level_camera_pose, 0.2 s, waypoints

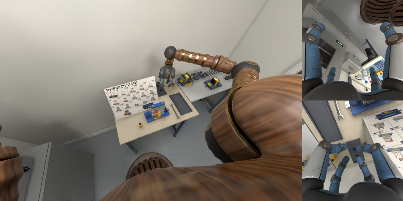R 128 646 633, 0 100 -1, -76 1 65, 44, tips 0 -35 179, 28 0 179, 0 28 179, -28 0 180. L -522 335 -185, 0 100 0, 93 0 38, 195, tips 0 110 179, 110 0 179, 0 -110 179, -110 0 179. Base. Head -22 55. Camera 849, 0 82 57, 100 0 0
R532662408500600499424501565044t500500500i500500500m500500500r500500500 L369584204500600500593500538195t500500500i500500500m500500500r500500500 B500500500 E500500

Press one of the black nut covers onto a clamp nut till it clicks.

R531666415500600500415500552030t500508496i486500493m500486493r514500493
